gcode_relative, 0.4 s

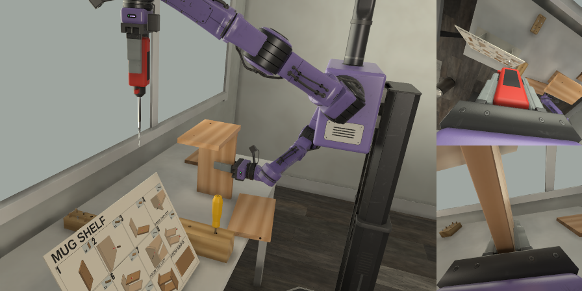R 480 14 902, 100 -3 0, -3 -100 2, 22. L 530 548 1336, 0 -1 -100, 26 -96 1, 46. Base. Camera 104 1284 1458, 27 -90 -34, -95 -31 7

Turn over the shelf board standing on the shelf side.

T1 G91 G1 X0.0 Y0.0 Z0.0 A0.0 B0.0 C0.0 S0.2
T2 G91 G1 X-5.0 Y-24.7 Z30.4 A-1.4 B0.4 C1.2 S36.0
